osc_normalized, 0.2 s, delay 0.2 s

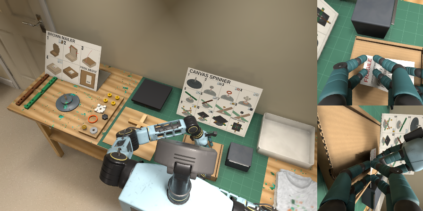R 417 -25 82, 87 7 -48, 48 4 87, 0, tips 18 -4 129, 19 6 130, -19 6 131, -19 -4 130. L 502 -28 79, 15 -47 -87, -96 -26 -2, 12, tips 18 14 131, 19 -14 131, -19 -13 132, -19 14 131. Base. Camera -227 -53 1270, 58 25 -78, 40 -92 0

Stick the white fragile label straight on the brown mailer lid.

[-0.003, 0.000, 0.001, 0.000, 0.000, 0.000, 1.00, 0.000, 0.000, 0.000, 0.000, 0.000, 0.000, 0.000, 0.000, 0.000, 0.000, 0.000, 0.000, -0.002, -0.001, 0.000, 0.000, 0.000, 0.000, 0.79, 0.000, 0.000, 0.000, 0.000, 0.000, 0.000, 0.000, -0.006, -0.001, 0.000, 0.000, 0.000, 0.000, 0.000, 0.000]
